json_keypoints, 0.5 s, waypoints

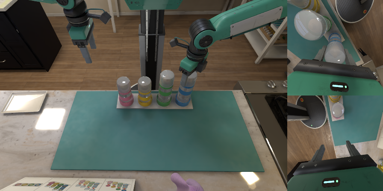R 417 -243 286, -1 -1 -100, 100 0 -1, 74. L 448 142 171, 0 0 -100, -71 70 0, 59. Base. Camera 905 -28 668, -60 -3 -80, -2 100 -2
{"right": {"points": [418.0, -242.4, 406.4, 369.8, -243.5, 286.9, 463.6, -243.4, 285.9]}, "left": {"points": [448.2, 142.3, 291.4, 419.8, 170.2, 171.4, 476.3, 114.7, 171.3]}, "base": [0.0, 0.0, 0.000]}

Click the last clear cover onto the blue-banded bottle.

{"right": {"points": [418.0, -242.4, 406.2, 369.7, -243.4, 286.8, 463.6, -243.3, 285.7]}, "left": {"points": [448.4, 142.0, 288.6, 414.9, 175.1, 168.6, 482.1, 109.2, 168.6]}, "base": [0.0, -0.1, 0.000]}
